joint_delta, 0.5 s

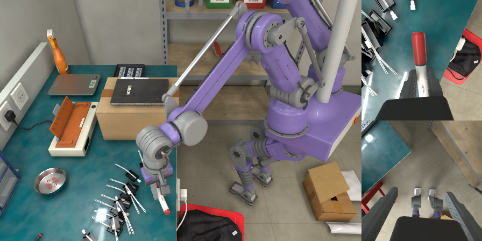R joints -28 38 55 -5 81 28, 508 88 320, 0 0 -100, 0 -100 0, 80. L joints 82 38 122 10 89 -103, 27 753 50, 0 0 -100, -35 -94 0, 16. Torso joints 238. Camera -301 997 764, 50 -51 -70, -71 -70 1

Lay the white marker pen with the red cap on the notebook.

L402378415497485666484
